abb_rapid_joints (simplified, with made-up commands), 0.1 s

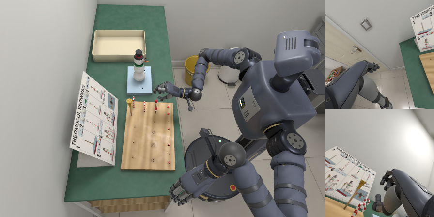R joints 25 51 -66 129 -54 -78 95, 514 -201 170, 85 -9 -51, 50 -12 86, 17, tips 17 25 106, 18 69 108, 6 44 74, -10 40 66, -22 39 59. L joints 96 69 -65 124 72 -105 70, 462 316 349, 0 0 -100, -92 -38 0, 96, tips 15 12 123, 21 -106 124, 4 -106 125, -13 -107 122, -28 -104 102. Torso joints 691. Base. Camera 619 469 1090, -12 -53 -84, -99 11 7
T_ROB_R: MoveAbsJ [25.2,51.3,-65.7,129.3,-53.6,-77.8,94.9], v10, fine, tool0;
T_ROB_R: g_MoveTo 16.9;
T_ROB_R: Set_thumb [17.1,24.6,106.3];
T_ROB_R: Set_index [17.6,69.2,107.9];
T_ROB_R: Set_middle [6.4,43.8,74.2];
T_ROB_R: Set_ring [-9.9,40.1,65.9];
T_ROB_R: Set_little [-21.7,38.9,59.2];
T_ROB_L: MoveAbsJ [95.8,68.7,-64.6,124.4,72.5,-104.6,70.1], v10, fine, tool0;
T_ROB_L: g_MoveTo 96.0;
T_ROB_L: Set_thumb [15.1,12.0,123.1];
T_ROB_L: Set_index [21.1,-105.7,124.2];
T_ROB_L: Set_middle [4.0,-106.2,125.3];
T_ROB_L: Set_ring [-12.5,-106.9,121.5];
T_ROB_L: Set_little [-28.1,-104.4,102.2];
Set_torso [691.2];
Set_base [0.0,0.0,0.0];

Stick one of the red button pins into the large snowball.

T_ROB_R: MoveAbsJ [28.3,48.1,-67.2,130.6,-46.2,-75.5,83.4], v300, fine, tool0;
T_ROB_R: Set_thumb [17.1,24.4,106.9];
T_ROB_R: Set_index [17.8,68.9,108.0];
T_ROB_R: Set_middle [5.7,43.8,73.8];
T_ROB_R: Set_ring [-9.9,40.0,65.7];
T_ROB_R: Set_little [-21.5,39.0,59.2];
